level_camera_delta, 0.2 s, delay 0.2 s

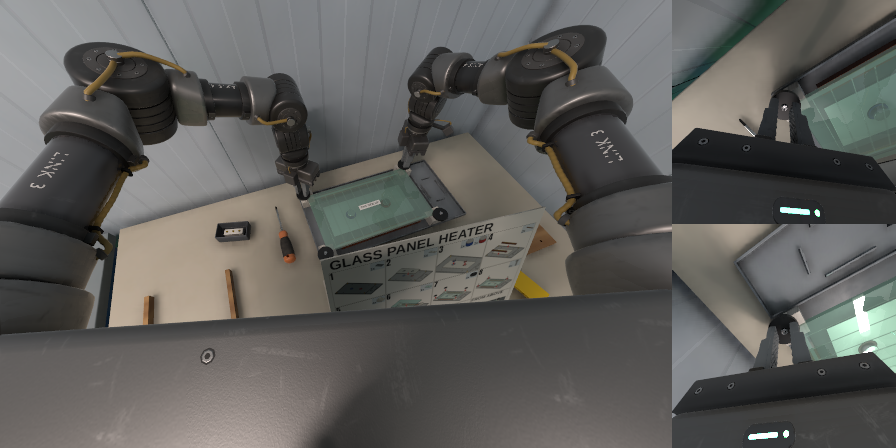R 236 552 559, 0 100 0, 8 0 -100, 17. L -104 552 433, 0 100 0, 90 0 -43, 17. Base. Camera 1455, 0 87 49, 100 0 0

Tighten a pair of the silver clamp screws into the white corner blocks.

R499500500500389500501 L501499500500389500500 B500500500
